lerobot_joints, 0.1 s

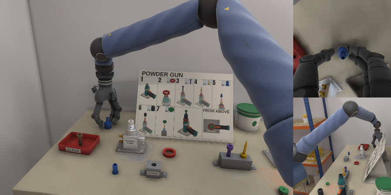R joints -38 138 17 87 -60 37 -137, 792 -604 32, 1 0 -100, -21 -98 0, 42, tips 0 -33 177, 15 31 178, -15 32 178. Torso joints 456. Base. Camera 260 76 468, 41 -84 -35, -90 -44 3
{"j1.pos": -38.0, "j2.pos": 137.9, "j3.pos": 17.3, "j4.pos": 87.0, "j5.pos": -59.6, "j6.pos": 36.6, "j7.pos": -136.8, "grip.pos": 28, "thumb_x.pos": 0.0, "thumb_y.pos": -33.0, "thumb_z.pos": 176.9, "index_x.pos": 15.2, "index_y.pos": 31.5, "index_z.pos": 178.3, "middle_x.pos": -15.2, "middle_y.pos": 31.6, "middle_z.pos": 178.2, "t1.pos": 456.1, "forward.pos": 0.0, "left.pos": 0.0, "turn_left.pos": 0.0}

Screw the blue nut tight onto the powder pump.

{"j1.pos": -38.2, "j2.pos": 137.7, "j3.pos": 17.4, "j4.pos": 87.4, "j5.pos": -59.2, "j6.pos": 36.0, "j7.pos": -136.4, "grip.pos": 28, "thumb_x.pos": 0.0, "thumb_y.pos": -33.6, "thumb_z.pos": 177.2, "index_x.pos": 15.2, "index_y.pos": 32.4, "index_z.pos": 178.6, "middle_x.pos": -15.2, "middle_y.pos": 32.2, "middle_z.pos": 178.4, "t1.pos": 456.2, "forward.pos": 0.0, "left.pos": 0.0, "turn_left.pos": 0.0}
